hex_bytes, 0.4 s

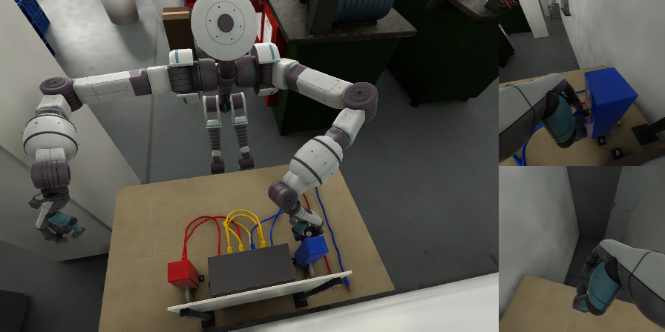R -587 843 250, 44 79 -42, -90 42 -16, 17, tips 24 32 133, 26 84 135, 9 55 93. L 253 950 287, -1 89 -45, -97 -12 -22, 1, tips 21 -43 132, 27 -72 136, 9 -55 79. Base. Camera 1069, 2 83 56, 100 -3 0

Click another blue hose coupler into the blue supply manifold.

800800800800800800DC38008008008008008008008008007FC8237DE800800800FEC800800800800800800800800800800800800
